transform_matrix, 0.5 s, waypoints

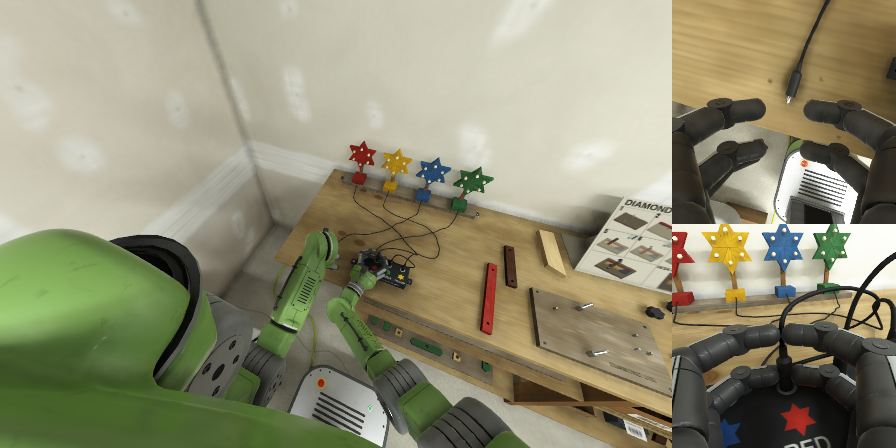R 568 46 69, 97 -24 2, -24 -97 0, 1, tips 18 -10 129, 18 7 130, -18 13 129, -18 -12 129. L 460 239 70, 31 20 -93, 23 -96 -13, 26, tips 18 21 131, 18 -21 131, -18 -22 131, -18 21 131. Base. Camera 100 30 804, 58 24 -78, 38 -92 0
right matrix: -0.021 -0.240 0.971 0.568 0.005 -0.971 -0.240 0.046 1.000 0.000 0.022 0.069; gripper: 0.001; thumb: 0.018 -0.010 0.129; index: 0.018 0.007 0.130; middle: -0.018 0.013 0.129; ring: -0.018 -0.012 0.129
left matrix: 0.924 0.228 0.306 0.460 0.173 -0.965 0.198 0.239 0.341 -0.130 -0.931 0.070; gripper: 0.026; thumb: 0.018 0.021 0.131; index: 0.018 -0.021 0.131; middle: -0.018 -0.022 0.131; ring: -0.018 0.021 0.131
base: 0.000 0.000 0.000

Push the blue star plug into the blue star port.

right matrix: -0.023 -0.239 0.971 0.569 0.006 -0.971 -0.239 0.047 1.000 0.000 0.024 0.069; gripper: 0.027; thumb: 0.018 -0.021 0.131; index: 0.018 0.022 0.131; middle: -0.018 0.022 0.131; ring: -0.018 -0.021 0.131
left matrix: 0.993 0.050 0.111 0.498 0.044 -0.998 0.055 0.242 0.114 -0.050 -0.992 0.036; thumb: 0.019 0.022 0.131
